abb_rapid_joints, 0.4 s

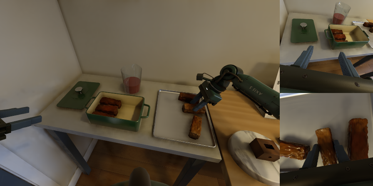R joints 59 47 -55 73 -89 84 -67, 546 -271 826, 3 44 -90, 100 -8 0, 39. L joints -20 37 46 134 83 -75 157, 374 352 959, 75 -43 -49, -50 -87 -1, 65. Torso joints 331. Base. Head 0 40. Camera 114 0 1269, 77 0 -64, 0 -100 0
T_ROB_R: MoveAbsJ [59.3,46.5,-55.5,72.7,-89.0,83.6,-66.8], vmax, fine, tool0;
T_ROB_R: g_MoveTo 38.8;
T_ROB_L: MoveAbsJ [-20.3,37.2,46.3,134.1,83.1,-74.6,156.8], vmax, fine, tool0;
T_ROB_L: g_MoveTo 65.3;
Set_torso [330.8];
Set_base [0.0,0.0,0.0];
Set_head [0.0,39.9];

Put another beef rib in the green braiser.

T_ROB_R: MoveAbsJ [65.2,47.6,-54.0,76.0,-87.0,90.1,-61.7], vmax, fine, tool0;
T_ROB_R: g_MoveTo 29.0;
T_ROB_L: MoveAbsJ [-20.4,37.1,46.3,134.1,83.1,-74.7,156.7], vmax, fine, tool0;
Set_base [-0.2,0.0,0.0];
